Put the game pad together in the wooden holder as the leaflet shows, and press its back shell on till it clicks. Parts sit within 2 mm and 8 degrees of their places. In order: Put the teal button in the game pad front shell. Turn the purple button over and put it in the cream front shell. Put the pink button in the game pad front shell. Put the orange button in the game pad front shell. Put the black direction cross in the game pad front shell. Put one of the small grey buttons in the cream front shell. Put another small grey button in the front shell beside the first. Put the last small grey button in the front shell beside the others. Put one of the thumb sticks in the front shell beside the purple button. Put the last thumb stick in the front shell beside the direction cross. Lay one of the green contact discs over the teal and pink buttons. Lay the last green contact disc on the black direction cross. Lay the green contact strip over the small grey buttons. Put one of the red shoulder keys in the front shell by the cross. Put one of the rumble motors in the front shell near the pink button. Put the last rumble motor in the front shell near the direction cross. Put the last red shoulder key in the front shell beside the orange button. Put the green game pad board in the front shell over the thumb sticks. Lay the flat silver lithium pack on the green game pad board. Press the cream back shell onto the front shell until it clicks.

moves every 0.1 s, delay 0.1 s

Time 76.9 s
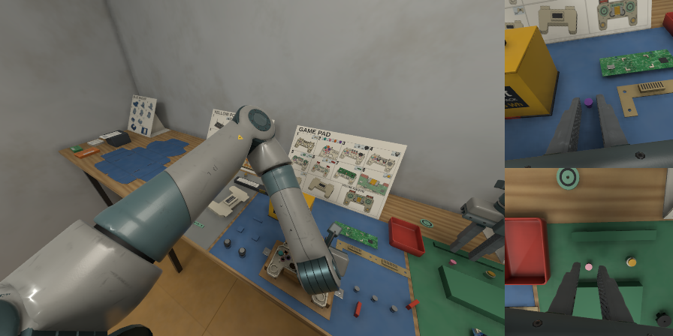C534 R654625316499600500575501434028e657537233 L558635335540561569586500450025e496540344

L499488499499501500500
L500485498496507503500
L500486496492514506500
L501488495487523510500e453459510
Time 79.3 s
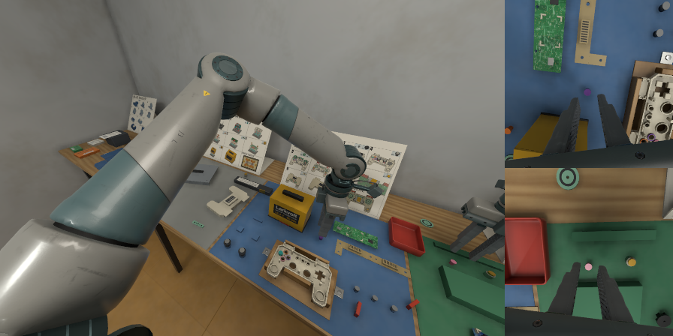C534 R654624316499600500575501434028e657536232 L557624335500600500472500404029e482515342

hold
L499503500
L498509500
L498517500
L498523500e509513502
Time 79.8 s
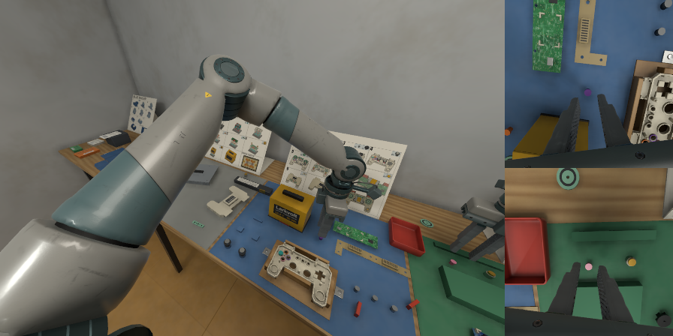C534 R654624316499600500575501434028e657536232 L556627336500600500472500404029e483517343

L499522500e509513502
L499518500500500500488
L499511500
L499506499
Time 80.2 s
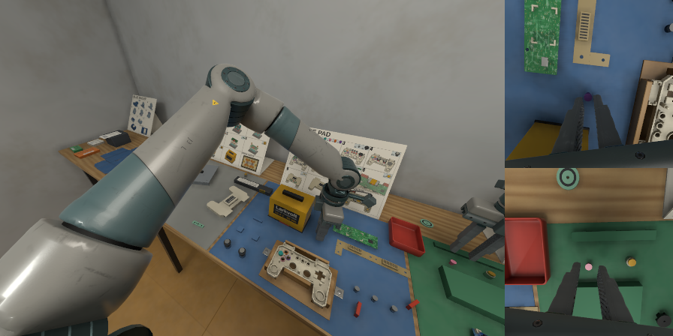C534 R654625316499600500575501434028e657537232 L556634336500600500472500404017e485521343

hold
hold
L499499500
L499499500501500500493
hold
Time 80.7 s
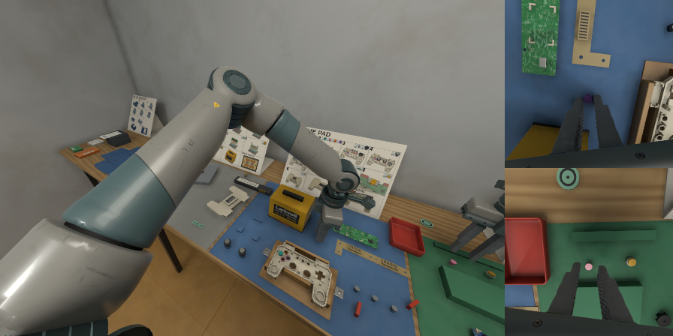C534 R654625315499600500575501434028e657537232 L556635336500600500472500404017e485521343

hold
hold
hold
L499493500
L498485499
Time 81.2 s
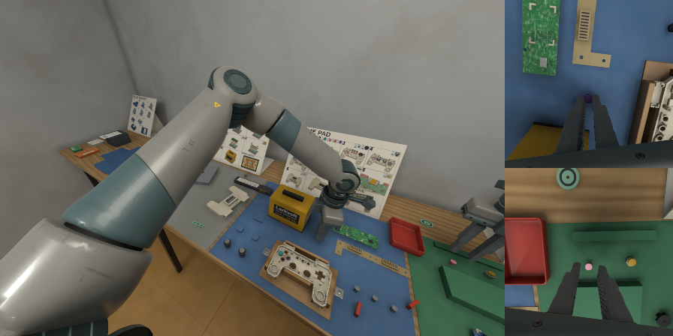C534 R654625315499600500575501434028e657537232 L556635336499600501472500404013e485521343

L492472496
L484463490e481475496
L469463481e472469496
L456470474e466467496
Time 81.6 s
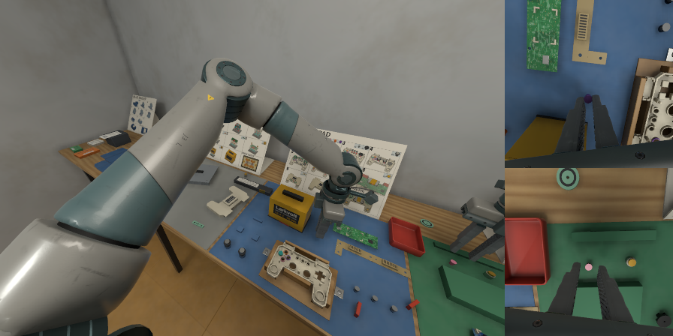C534 R654625315499600500575501434028e657537232 L554626334500600501472501404013e479513341

L446482468499500500500e464471497
L442492466e465476497
L443501466e470482498
L448507469e476488498
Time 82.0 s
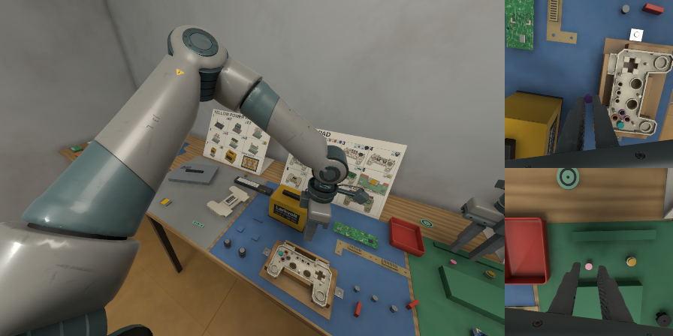C534 R654625316499600500575501434028e657537232 L534620323500600501472501404013e467503340

L461512476
L475516485
L488514493
L495510497
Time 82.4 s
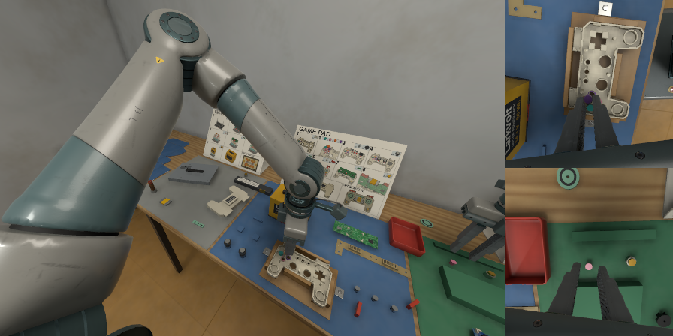C534 R654624316499600500575501434028e657537233 L525624317500600500472500404013e464502340

hold
hold
hold
hold
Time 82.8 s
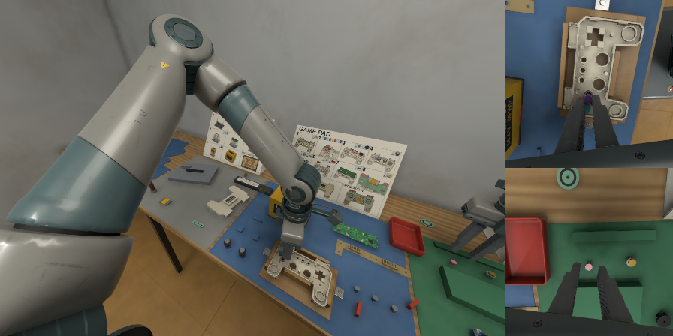C534 R654624316499600500575501434028e657536232 L524626316500600500472500404013e465502340

L499502500
L498504500
L498506499
L498506499
L499505499
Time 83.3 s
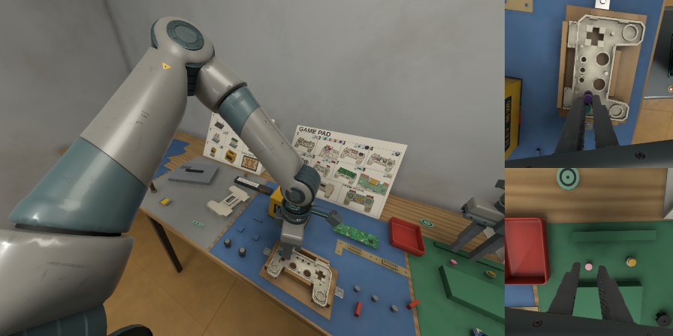C534 R654624316499600500575501434028e657536232 L524627316500600500473500404013e465503341

L499504500e500511507
L499504500e497514509
L499503500e495516510
Le497512507
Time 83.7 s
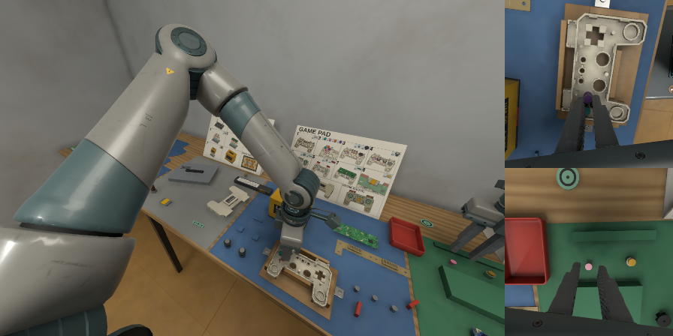C534 R654625316499600500575501434028e657537233 L524629316500600500472500404013e465507343

L499500499
hold
hold
hold
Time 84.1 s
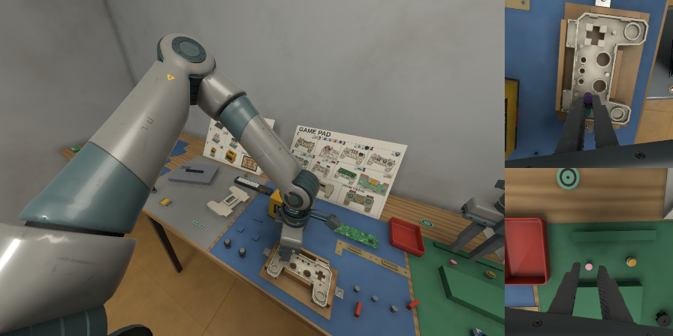C534 R654625316499600500575501434028e657537232 L524630316500600500472500404013e464508344

hold
R498503499 L499500500500500500504
R497508498
R496516497
R497521497
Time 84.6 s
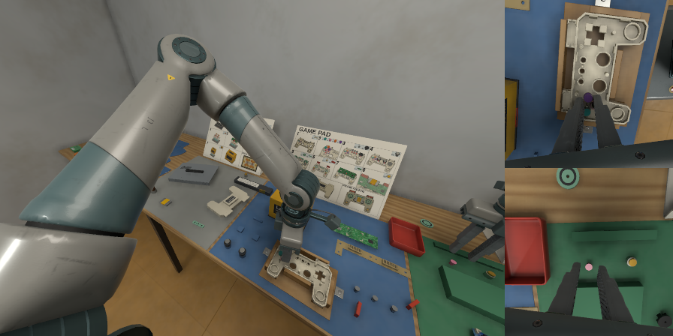C534 R654626315499600500575500434028e657538233 L524630316500600500472500404017e464508344

R497521497e502515502
R498518498500500499489e502516502 L499498499
R498511499e502514501 L499492499
Re501509502 L499484499500499500500
